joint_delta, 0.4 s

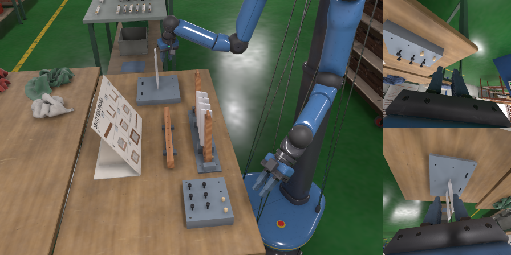R joints 28 10 104 -22 -100 55, 435 -502 267, 0 -42 -91, 100 0 0, 30. L joints 32 -13 99 23 -50 -36, 453 374 142, 66 7 -75, -10 99 0, 24. Torso joints 845. Base. Camera 986 1000 982, -34 -74 -59, -90 43 -2

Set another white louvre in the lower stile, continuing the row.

R564577381497529538500 B500500500
